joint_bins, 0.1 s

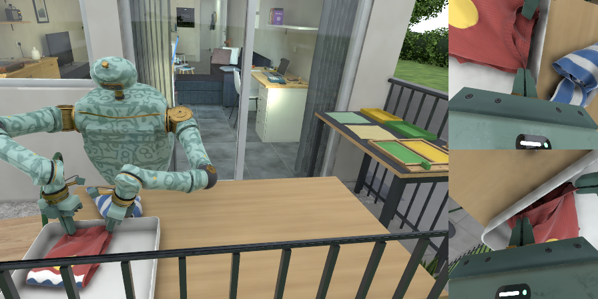R joints 119 24 -110 94 -101 81 -123, 560 -75 832, 3 12 -99, 24 96 12, 2. L joints 79 25 -57 95 117 -110 9, 544 46 833, -6 -43 -90, -100 -2 8, 1. Torso joints 176. Base. Camera 1263 360 1461, -90 6 -43, 5 100 4

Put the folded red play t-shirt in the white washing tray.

128 128 128 128 128 128 128 0 128 128 128 128 128 128 128 0 128 128 128 128
